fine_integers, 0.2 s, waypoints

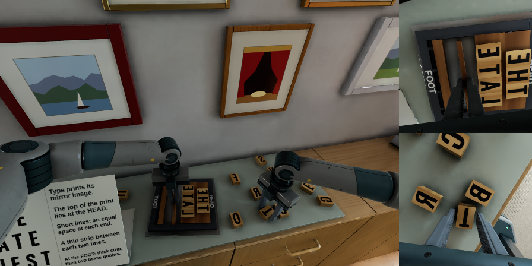R 481 -356 37, 0 0 -100, -94 -33 0, 48. L 591 -10 48, -5 1 -100, -14 -99 0, 8. Base. Camera 165 -20 718, 77 -16 -62, -20 -98 0
48100,-35584,3682,25622,-18138,11,4802,59142,-956,4809,-31311,2179,867,847,0,0,0

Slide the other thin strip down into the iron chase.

48105,-35603,3776,25702,-18102,1,4802,59824,-1227,4742,-31306,2935,730,0,21,2,-2
